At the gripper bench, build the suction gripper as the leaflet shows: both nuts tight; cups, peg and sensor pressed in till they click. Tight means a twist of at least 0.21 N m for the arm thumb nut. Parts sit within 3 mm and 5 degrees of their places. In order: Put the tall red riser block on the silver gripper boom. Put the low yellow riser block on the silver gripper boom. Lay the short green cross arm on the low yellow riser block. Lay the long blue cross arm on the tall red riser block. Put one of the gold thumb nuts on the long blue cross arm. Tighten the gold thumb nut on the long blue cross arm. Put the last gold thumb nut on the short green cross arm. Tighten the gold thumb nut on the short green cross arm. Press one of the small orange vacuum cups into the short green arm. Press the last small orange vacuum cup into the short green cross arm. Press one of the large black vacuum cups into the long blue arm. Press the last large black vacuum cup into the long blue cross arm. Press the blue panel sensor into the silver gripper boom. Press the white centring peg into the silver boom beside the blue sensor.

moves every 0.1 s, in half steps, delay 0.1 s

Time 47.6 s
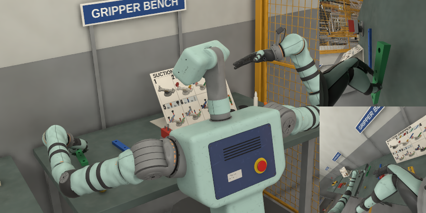C521 R580609633424512436442534574081t513490603i518589604m503589605e655663625 L410696649475574562408500462013t513478604i513443605m505462553e427674549

B477449498
B479455499
B483464499
B489474499
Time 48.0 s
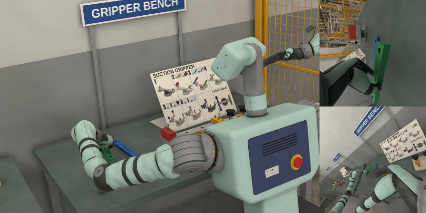C521 R602609635424512436442534575081t513490603i518589604m503589605e673663626 L432696651475574562407500462013t513478604i513443605m505462553e445674551

B495487499
hold
hold
hold
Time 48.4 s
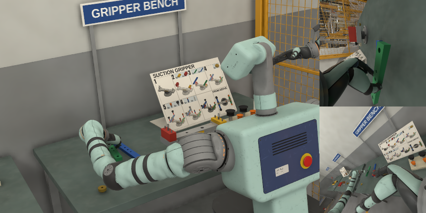C521 R606609635424513436443534575081t513490603i518589604m503589605e681662627 L436696652475575562407500462013t513478604i513443605m505462553e453674553

hold
hold
hold
hold
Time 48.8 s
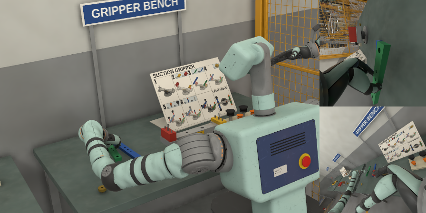C521 R607609635424512436443534575081t513490603i518589604m503589605e681663626 L437696652475574562407500462013t513478604i513443605m505462553e452674552

hold
hold
hold
E486495
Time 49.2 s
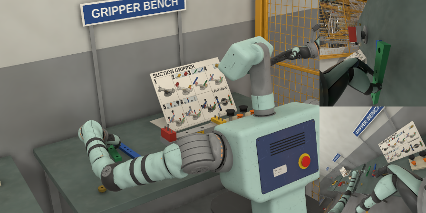C521 R606609635424512436443534575081t513490603i518589604m503589605e681663626 L436696652475574562407500462013t513478604i513443605m505462553e452674552

E459486
E425474
E397464
E381459
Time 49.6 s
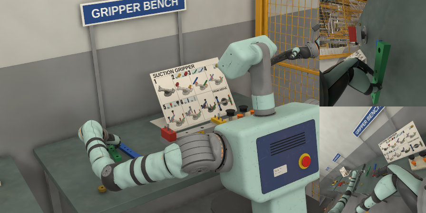C521 R606609635424512436443534575081t513490603i518589604m503589605e681663626 L436696652475574562407500462013t513478604i513443605m505462553e452674552

E381459
E399465
E431476
hold
